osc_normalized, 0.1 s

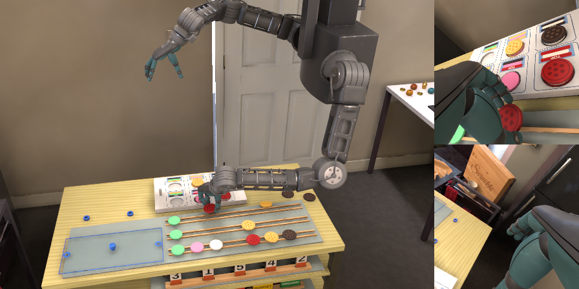R 636 -9 488, 0 0 -100, 100 0 0, 96, tips 15 -12 123, 21 106 124, 4 106 125, -13 107 122. L 508 241 54, 0 1 -100, -50 87 1, 44, tips 15 -17 124, 24 -75 125, 6 -77 126, -10 -41 61. Base. Camera 674 1425 1095, -13 -83 -54, -99 16 -1

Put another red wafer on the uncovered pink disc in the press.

[0.000, 0.000, 0.000, 0.000, 0.000, 0.000, -1.00, 0.000, 0.000, 0.000, 0.000, 0.000, 0.000, 0.000, 0.000, 0.000, 0.000, 0.000, 0.000, 0.042, -0.122, -0.005, 0.000, 0.000, 0.000, 0.38, 0.000, 0.000, 0.000, 0.000, 0.000, 0.000, 0.000, 0.000, 0.000, 0.000, 0.000, 0.000, 0.000, 0.000, 0.000]
